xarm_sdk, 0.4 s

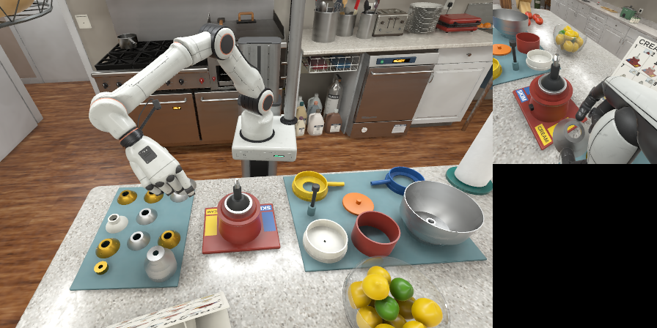R 582 -195 1080, -24 22 -94, 73 69 -3, 35, tips 24 28 163, 22 105 162, 9 64 90, -14 59 80, -31 59 73. Base. Camera 1152 64 1653, -76 -9 -64, -9 100 -3
arm.set_servo_cartesian([581.7, -194.9, 1080.1, -178.5, -19.3, 132.9])
arm.set_gripper_position(219)
arm.move_thumb(23.8, 27.7, 162.6)
arm.move_index(22.5, 104.6, 162.4)
arm.move_middle(9.1, 63.5, 89.8)
arm.move_ring(-14.4, 59.3, 80.0)
arm.move_little(-31.1, 59.1, 72.6)
base.move(0.0, 0.0, 0.0)

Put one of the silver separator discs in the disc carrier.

arm.set_servo_cartesian([596.8, -109.8, 1148.3, -178.5, -19.6, 120.3])
arm.set_gripper_position(125)
arm.move_thumb(24.1, 52.1, 154.3)
arm.move_index(26.1, 81.7, 153.4)
arm.move_middle(9.1, 64.4, 88.9)
arm.move_ring(-14.6, 60.5, 79.4)
arm.move_little(-30.3, 58.8, 72.8)
